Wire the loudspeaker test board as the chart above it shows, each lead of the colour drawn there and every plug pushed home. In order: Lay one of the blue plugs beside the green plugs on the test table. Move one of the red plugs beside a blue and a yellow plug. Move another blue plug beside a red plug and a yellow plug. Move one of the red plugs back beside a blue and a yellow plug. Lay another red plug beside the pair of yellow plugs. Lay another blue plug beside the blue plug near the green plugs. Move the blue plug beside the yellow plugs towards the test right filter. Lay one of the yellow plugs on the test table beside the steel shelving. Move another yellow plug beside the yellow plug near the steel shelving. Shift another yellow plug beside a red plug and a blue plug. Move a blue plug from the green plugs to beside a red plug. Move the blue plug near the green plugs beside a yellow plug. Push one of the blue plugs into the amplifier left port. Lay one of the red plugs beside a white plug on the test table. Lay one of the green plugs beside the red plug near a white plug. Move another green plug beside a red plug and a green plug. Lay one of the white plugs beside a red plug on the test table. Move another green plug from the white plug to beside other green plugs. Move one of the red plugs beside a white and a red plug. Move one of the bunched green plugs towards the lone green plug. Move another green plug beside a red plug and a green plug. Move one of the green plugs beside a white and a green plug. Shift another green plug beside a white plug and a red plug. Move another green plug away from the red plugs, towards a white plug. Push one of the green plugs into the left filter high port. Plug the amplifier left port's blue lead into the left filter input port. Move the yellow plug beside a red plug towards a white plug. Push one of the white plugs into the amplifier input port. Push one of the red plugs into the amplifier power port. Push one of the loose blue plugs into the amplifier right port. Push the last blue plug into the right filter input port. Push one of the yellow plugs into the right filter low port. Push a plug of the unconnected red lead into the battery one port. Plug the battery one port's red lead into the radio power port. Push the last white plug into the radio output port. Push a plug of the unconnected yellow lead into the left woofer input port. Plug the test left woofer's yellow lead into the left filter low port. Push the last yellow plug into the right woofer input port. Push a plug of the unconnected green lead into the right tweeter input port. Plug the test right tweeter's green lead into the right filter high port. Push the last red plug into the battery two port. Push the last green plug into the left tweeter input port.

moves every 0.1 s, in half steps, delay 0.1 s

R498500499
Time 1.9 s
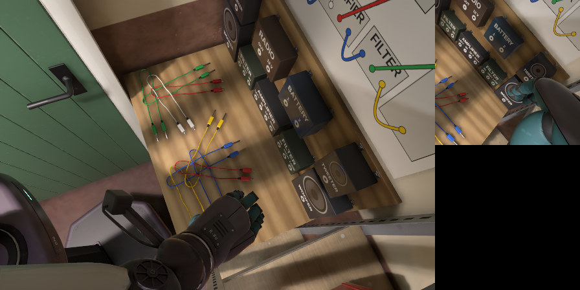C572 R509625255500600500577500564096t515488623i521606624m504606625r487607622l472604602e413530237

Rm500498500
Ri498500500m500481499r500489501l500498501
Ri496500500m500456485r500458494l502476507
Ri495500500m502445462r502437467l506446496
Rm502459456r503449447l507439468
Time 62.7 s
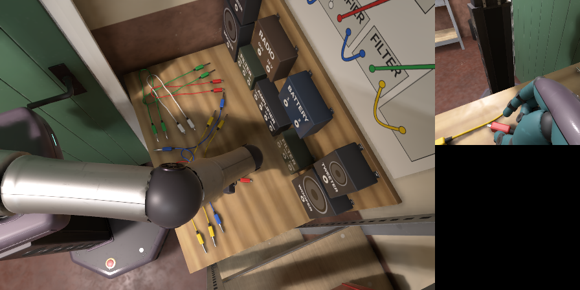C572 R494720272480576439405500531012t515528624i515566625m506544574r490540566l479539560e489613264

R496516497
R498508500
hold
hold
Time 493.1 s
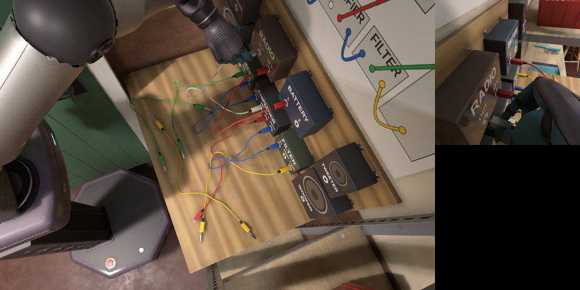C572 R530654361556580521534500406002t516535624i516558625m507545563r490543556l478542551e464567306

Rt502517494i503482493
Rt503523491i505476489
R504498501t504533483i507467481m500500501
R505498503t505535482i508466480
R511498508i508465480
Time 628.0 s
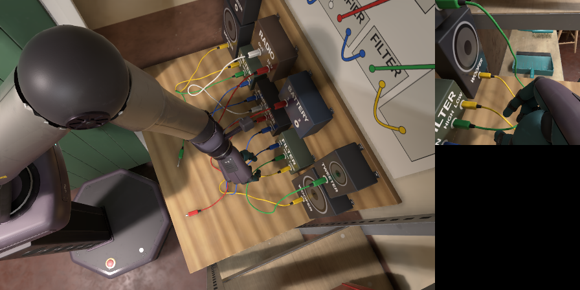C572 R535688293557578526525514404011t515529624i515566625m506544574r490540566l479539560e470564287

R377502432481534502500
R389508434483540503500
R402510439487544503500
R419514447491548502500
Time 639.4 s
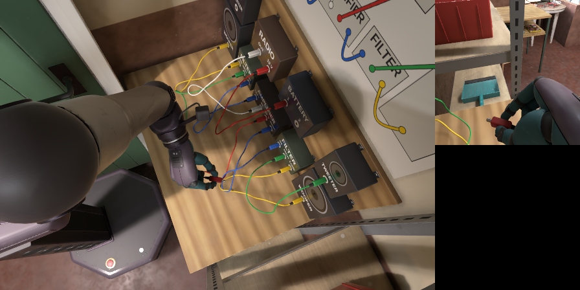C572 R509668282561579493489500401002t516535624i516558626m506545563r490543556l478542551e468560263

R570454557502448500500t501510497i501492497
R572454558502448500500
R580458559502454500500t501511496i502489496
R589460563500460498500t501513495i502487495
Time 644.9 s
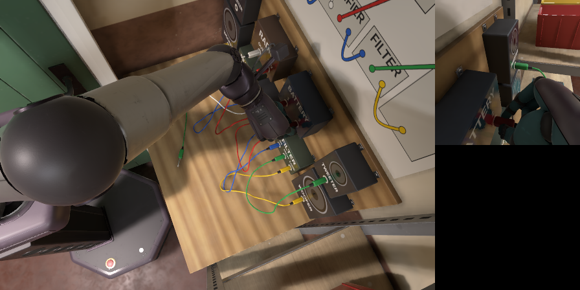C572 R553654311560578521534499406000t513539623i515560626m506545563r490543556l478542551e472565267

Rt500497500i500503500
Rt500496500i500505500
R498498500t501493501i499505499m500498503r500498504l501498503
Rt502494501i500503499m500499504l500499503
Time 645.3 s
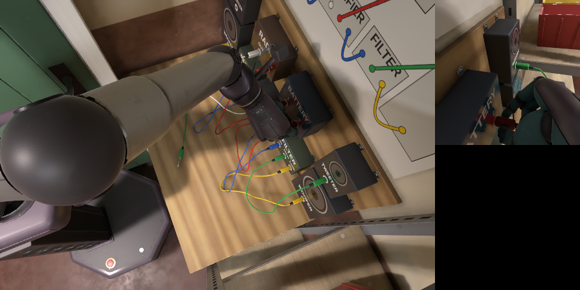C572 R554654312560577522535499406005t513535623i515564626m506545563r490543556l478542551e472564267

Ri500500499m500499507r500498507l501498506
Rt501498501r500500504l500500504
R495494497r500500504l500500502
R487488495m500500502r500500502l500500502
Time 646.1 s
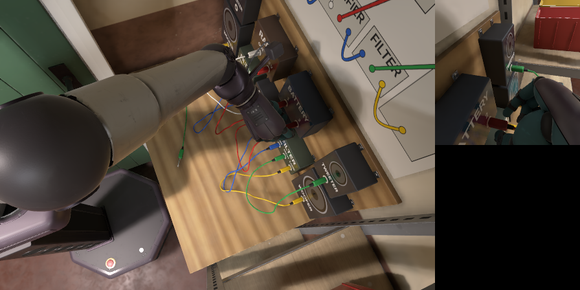C572 R550651310560577522535500406010t514529624i515566625m507543572r490541565l478540558e469561266

R389480465500502500500m500500502
R375494464500504500500l500499501
R366514468500510500500
R362530476500514500500e476478507
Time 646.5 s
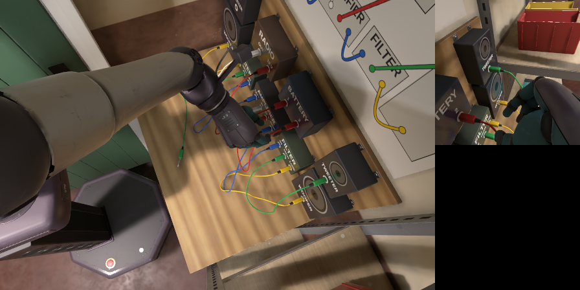C572 R533648305560577521534499406010t514529624i515566625m507543574r490540566l479539559e461553262

R362546484500518500500
R365556492500522500500
R371562500500526500500
R382564506500532500500
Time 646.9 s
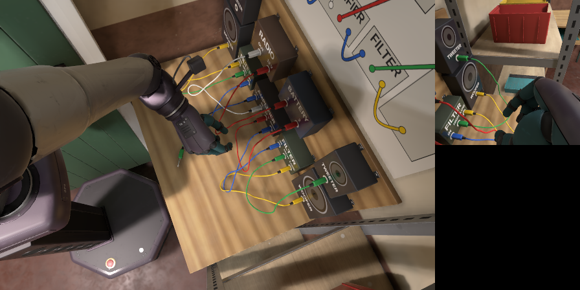C572 R512655302562577516525500403010t514529624i515566625m507543574r490540566l478539560e458550264

R396568511500538500500
R411570516500542500500
R422572521500546500500
R430572524500550500500e561590580
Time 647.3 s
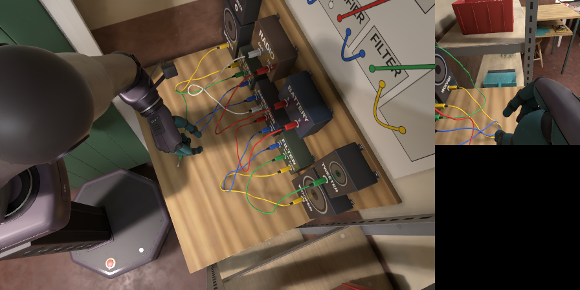C572 R497665303564577503505500400010t514529624i515566625m507543574r490540566l478539560e466558275

R435572527500552500500
R439572528500552502500
R443568529500552502500
R449566528500552500500
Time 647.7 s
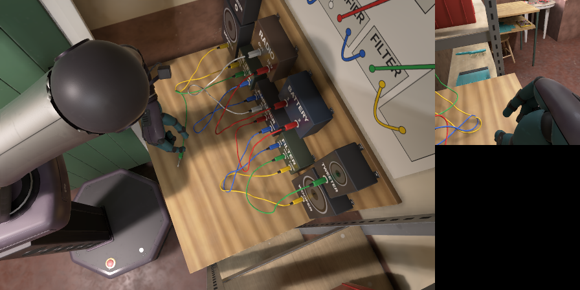C572 R487677307563577486478500402010t514529624i515566625m507543574r490540566l478539560e475571287

R459562532500552500500
R466558534500552500500
R474554536500552500500
R481552535500552500500
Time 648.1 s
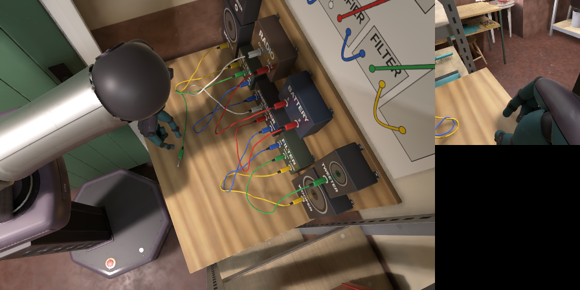C572 R480686312556577469452500413010t514529624i515566625m507543574r490540566l478539560e479584296

R484554536500552500500
R488554538502550500500
R493556543502550500500e512576521
R500556547502550500500e510578519
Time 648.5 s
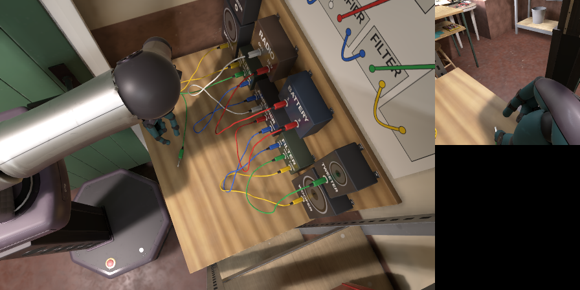C572 R477695317545576454429500429010t514529624i515566625m507543574r490540566l478539560e481594301

R508556549500548500500e506578520
R513552546500542500500e501572523
R513542537500532500500e500562518
R511530527502522500500e500544512
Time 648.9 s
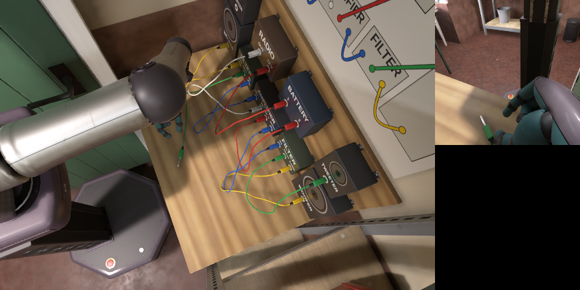C572 R478703325532576444414499449010t514529624i515566625m507543574r490540566l478539560e482606304

R505518515502514500500
hold
hold
hold
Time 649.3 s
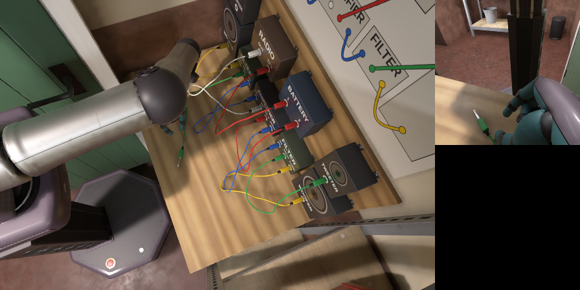C572 R479707328527577442410499457010t514529624i515566625m507543574r490540566l478539560e482612306

hold
R500504490t501498500i500501500
R502512480t501496500i500503500
R505524464500502500500
R508536451500504500500t500497500i500503500
R510546441
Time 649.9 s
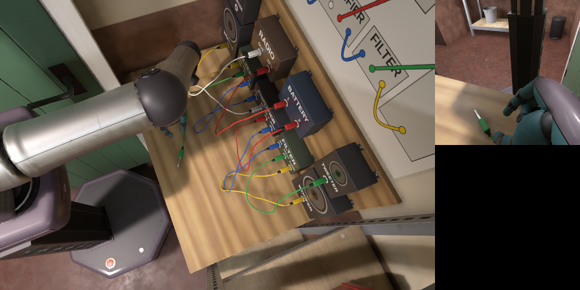C572 R479708326527577442410499457014t515526624i515568625m507543574r490540566l478539560e483613305

R511550439500504500500
R509550449
R508546461
R505540475
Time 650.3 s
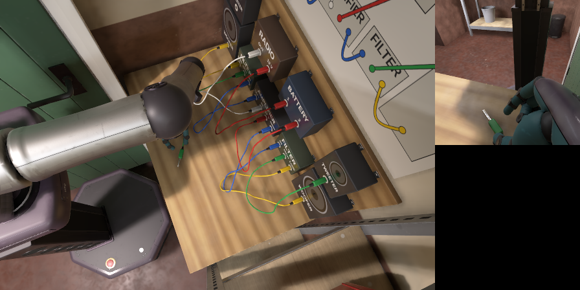C572 R481716317526577441409499459017t515525624i516569625m507543574r490540566l478539560e484616300

R503532484
R500524492
R499516496
hold
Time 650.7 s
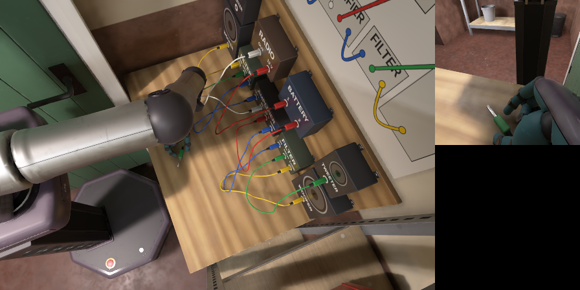C572 R482722314526577441409499459017t515525624i516569625m507543574r490540566l478539560e485620299

hold
R498502498
Rt499506500i499496500
hold
Ri500496500
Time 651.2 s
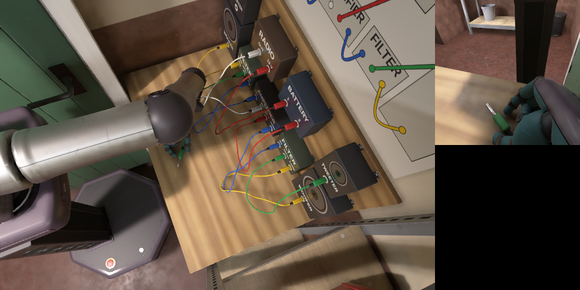C572 R482722314526577441409499459016t516525625i515569625m507543574r490540566l478539560e485621300

R498502498500502500500t499505500i501495500
Rt499505500
Rt499505500i500495500
Rt498506499i500495500
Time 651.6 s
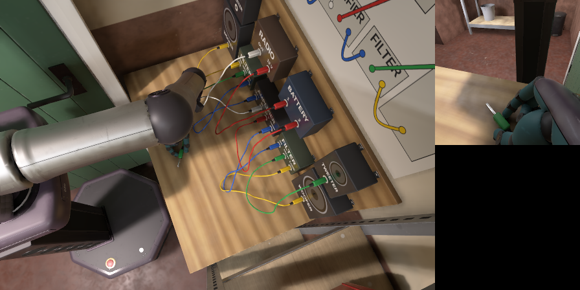C572 R482723314526577441409500459008t517531625i516563625m507543574r490540566l478539560e485621300

R499500496t498507499i500495500
Rt498505498i500496498
Rt500512496i502488496m500500498r500500498l501501498
Rt501520492i503481492m500500497r500500497
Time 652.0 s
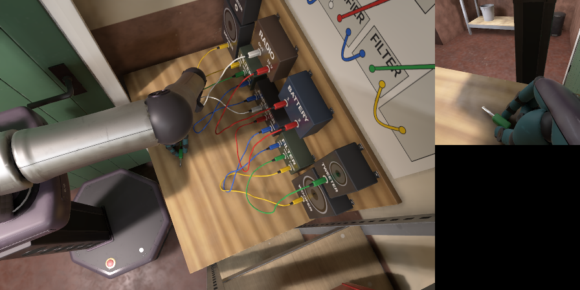C572 R481722314526576441409499460003t516534625i515561626m507543574r490540566l478539560e485621300

Rt501521492i503481492m500500497l501500497
R498496498t500514496i502488496m500500497r500500497l501500497
R498492498t500507498i501493498m500500497r500500497
R498478500m500500497r500500497l500500498
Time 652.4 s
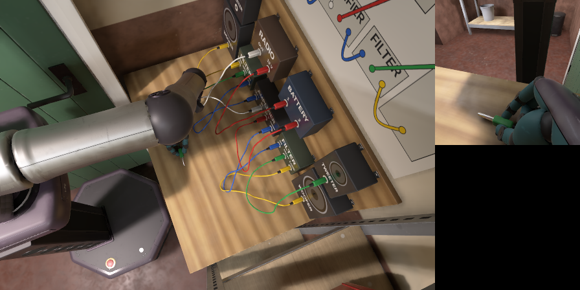C572 R482723314526577441409499460000t516536624i516559625m507543571r490540563l479539556e485621300

R497458504m500500497r500500497l500500498
R495448505m500500497l500500498
R494446507m500500497r500501497l500501498
R495458505
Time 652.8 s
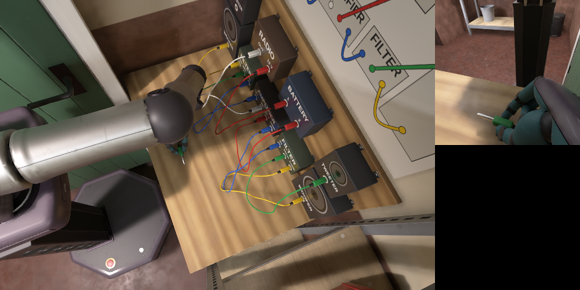C572 R481718315526577441409500460001t516536624i516559625m507544567r490540559l479540554e485617299

R497474504m500500497l500501498
hold
Rt501508497m500501498r499501499l500501499
hold
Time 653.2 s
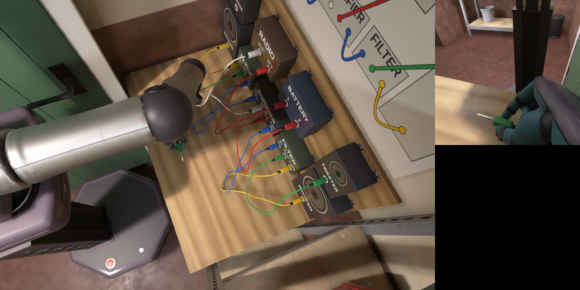C572 R481713315526577441409499460001t516536624i516559625m507544564r490541557l478541551e485613298

hold
Rt501508498r500502499
hold
hold
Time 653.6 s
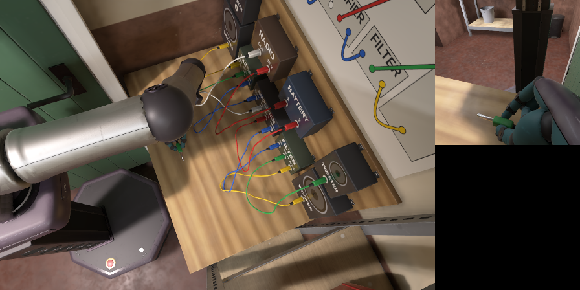C572 R481713316526577441409499460001t516536624i516559625m507545563r490542556l478542551e485613299

R498486500502496498500
R500470500504492499500
R500442502507484497500
R501416506509476498500
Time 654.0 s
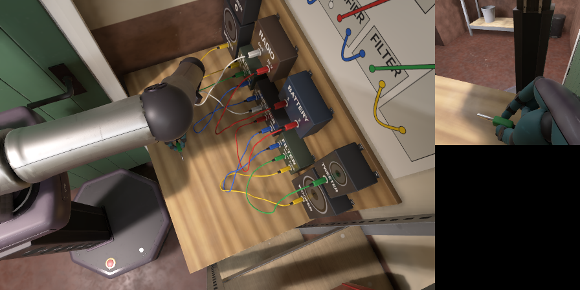C572 R481712316526577441409500459001t516536624i516559625m507545563r490543556l478542551e485612298

R503394513511468496500t502508498
R504382519513462495500
R506384528513458495500
R507390534516454493500
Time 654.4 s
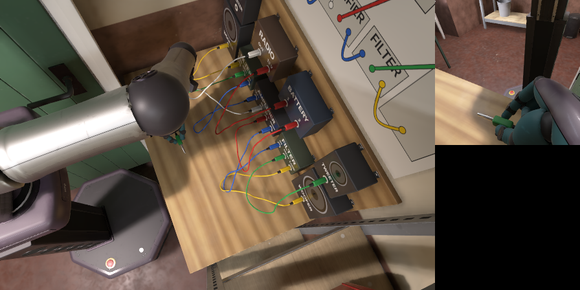C572 R482697318536579451416504445001t517536624i516559625m507545563r490543556l478542551e484598296

R510400541516452493500e471416490
R511406543518450493500e470420488
R513412548518450493500e472432486
R512416551518450493500
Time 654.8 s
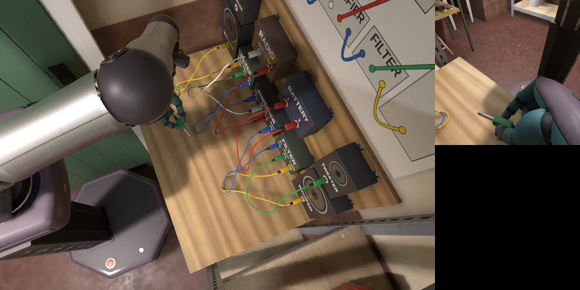C572 R484681325549581469433513427001t517536624i516559625m507545563r490543556l478542551e479584295

R513424558516450493500
R513432564516450493500
R516440571516450493500
R517444575518450493500
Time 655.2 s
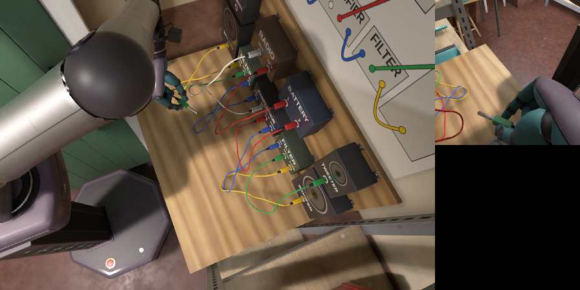C572 R486669335557582491455522413001t517536624i516559625m507545563r490543556l478542551e475574293

R518448579518450493500
R518450581518450493500
R519456586518450493500
R520464590518450493500
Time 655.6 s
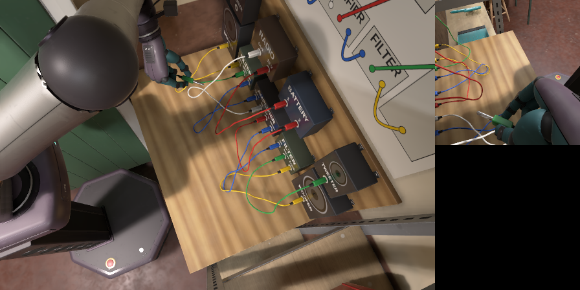C572 R489661348559579514481531407001t517536624i516559625m507545563r490543556l478542551e471569293

R519472596520450494500
R520480602520450492500t501509497i501491497
R523484607518452493500t501511496i502489496
R530488610518454493500t501513495i502486495
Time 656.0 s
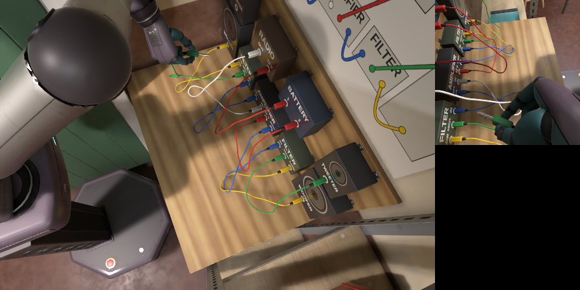C572 R493656364555575537507540409001t517536624i516559625m507545563r490543556l478542551e470567294

R543490609516458493500t502515495i503485494e516534522
R554494605513462495500t502517494i503483493e517540524
R561498590511470496500t502519493i504481492
R560500574509480498500
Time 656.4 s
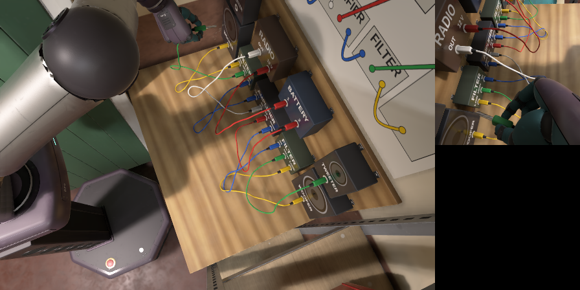C572 R498655382546570555529547417000t518536624i516559625m507545563r490543556l478542551e472571297

R551502549507488497500
R535502528
R522500511
Rt502512496i498486495
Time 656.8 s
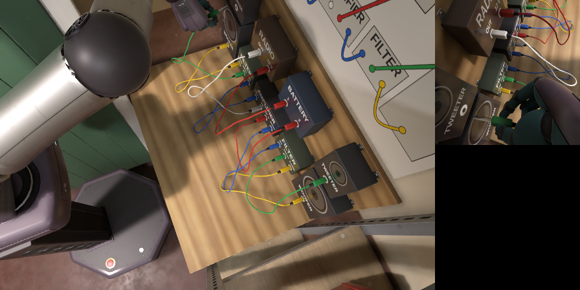C572 R506655393541567562537550421000t517537624i520559625m507545563r490543556l478542551e473576301

Rt503507498i497492497
hold
R498498498
hold
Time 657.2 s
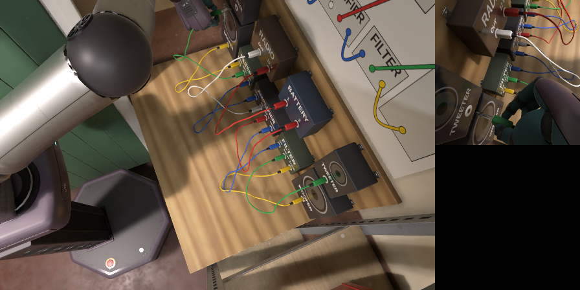C572 R508655393541567562537550422001t518536624i516559625m507545563r490543556l478542551e474577301

hold
R502498498500496502500
R507498497499490504500
R513498499497484505500
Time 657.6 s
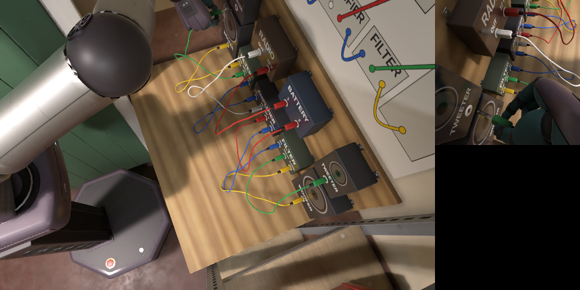C572 R508655394541567562537550422001t519536624i516559625m507545563r490543556l478542551e474577301

R516496499496480507500
R518496502496482507500
R520496502499486506500t500508498
R520498502
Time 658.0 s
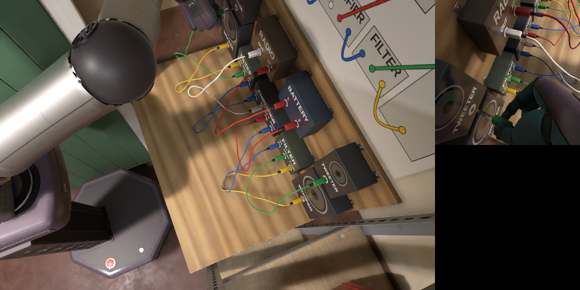C572 R510655394533569564542550424001t519536624i516559625m507545563r490543556l478542551e475578299

R518498504
R514498503
R510498502
hold
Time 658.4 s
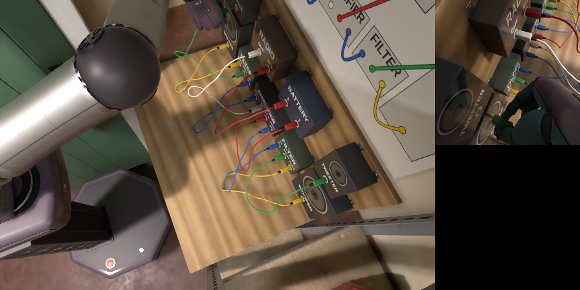C572 R513655395530570565544550426001t518536625i516559625m507545563r490543556l478542551e476579298

hold
R500498498
hold
hold
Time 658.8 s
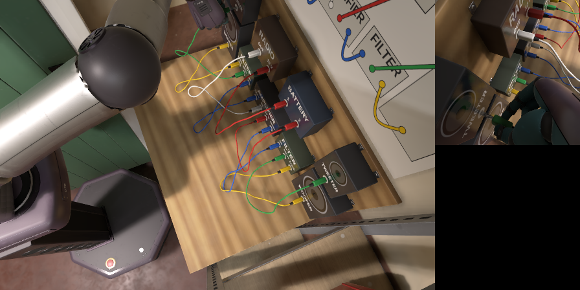C572 R513655395530570565544550426001t518535625i516559625m507545563r490543556l478542551e476580298

hold
hold
R501496496t499508497
hold
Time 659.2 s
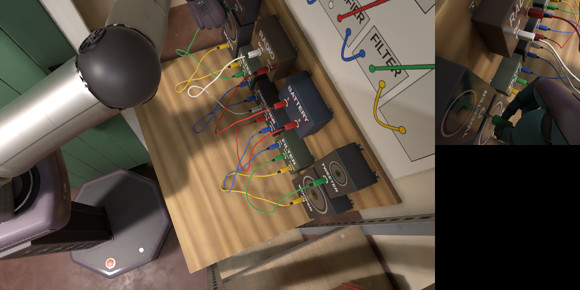C572 R514655395530570565544550426001t518535625i516559625m507545563r490543556l478542551e476580298

hold
hold
hold
hold
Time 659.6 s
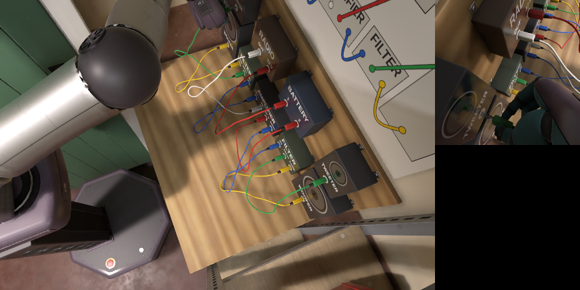C572 R514655395530570565544550426001t517536624i516559625m507545563r490543556l478542551e476580298

R502498498t501513496i502488496
R506498501t501515495i503485494
R511498504t501516495
R515496507i503484494
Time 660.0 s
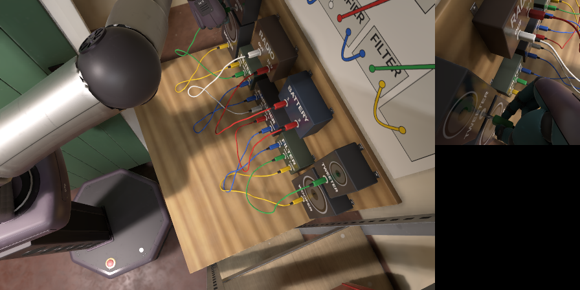C572 R514655395530570565544550426001t517536624i516559625m507545563r490543556l478542551e476580298

R518494510t501519493i503481492
R522492511t502523490i504478490
R520492512t503526489i505474488
R522490513t504529486i506471485
